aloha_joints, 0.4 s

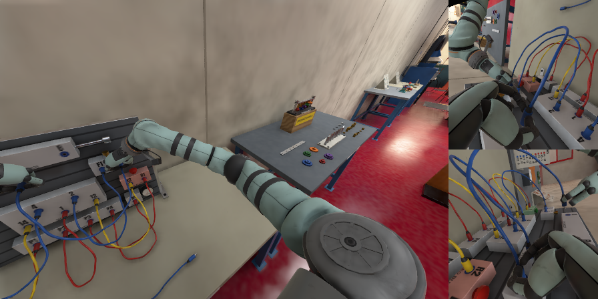R joints 70 30 -40 75 89 -69 -36, 629 -20 272, 58 3 -82, -1 100 4, 2, tips 17 27 90, 16 45 90, 5 37 53. L joints 62 12 12 91 94 -146 -21, 584 168 340, 57 14 -81, 0 98 17, 2, tips 18 -28 91, 19 -48 92, 6 -38 52. Torso joints 291. Base. Head -38 31. Camera 101 -54 638, 64 -52 -56, -61 -79 5
[1.082, 0.203, 0.215, 1.593, 1.639, -2.554, -0.374, 0.03, 0.018, -0.028, 0.091, 0.019, -0.048, 0.092, 0.006, -0.038, 0.052, 1.228, 0.523, -0.695, 1.314, 1.554, -1.209, -0.636, 0.02, 0.017, 0.027, 0.090, 0.016, 0.045, 0.090, 0.005, 0.037, 0.053, 0.291, 0.000, 0.000, 0.000, -0.656, 0.541]

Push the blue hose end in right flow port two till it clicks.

[1.081, 0.205, 0.213, 1.599, 1.646, -2.558, -0.366, 0.00, 0.019, -0.038, 0.087, 0.018, -0.039, 0.086, 0.006, -0.038, 0.052, 1.226, 0.530, -0.697, 1.335, 1.547, -1.213, -0.616, 0.06, 0.017, 0.024, 0.090, 0.016, 0.047, 0.089, 0.005, 0.038, 0.053, 0.291, 0.000, 0.000, 0.000, -0.656, 0.541]
